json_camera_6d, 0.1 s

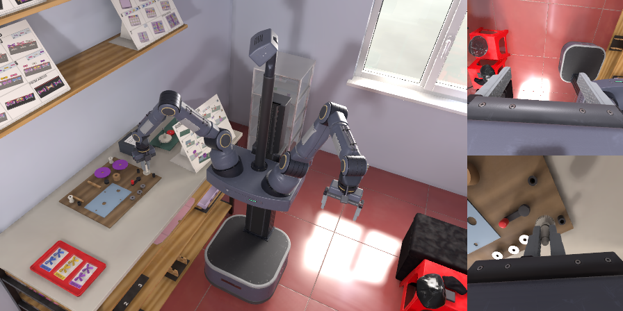R -469 65 2003, -4 77 64, 78 -38 50, 13. L 393 206 1393, -4 77 64, -89 -32 32, 110. Base. Camera 1441, 4 -77 -64
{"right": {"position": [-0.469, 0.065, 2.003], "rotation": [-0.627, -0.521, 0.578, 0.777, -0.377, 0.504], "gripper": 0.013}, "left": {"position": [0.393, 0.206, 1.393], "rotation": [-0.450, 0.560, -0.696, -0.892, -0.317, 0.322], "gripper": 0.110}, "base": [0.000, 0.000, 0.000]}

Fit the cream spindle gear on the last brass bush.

{"right": {"position": [-0.469, 0.021, 2.036], "rotation": [-0.667, -0.501, 0.551, 0.744, -0.404, 0.533], "gripper": 0.007}, "left": {"position": [0.392, 0.206, 1.393], "rotation": [-0.450, 0.560, -0.696, -0.892, -0.317, 0.322], "gripper": 0.110}, "base": [0.000, 0.000, 0.000]}
